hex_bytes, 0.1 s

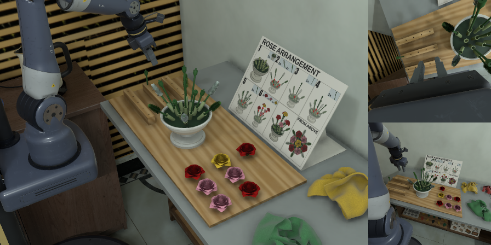R -159 765 1446, 25 95 18, 48 4 -88, 29. Base. Camera 1841, -4 58 81, 100 6 0

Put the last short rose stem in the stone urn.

8137038B17E37CD7FCBB8800800800
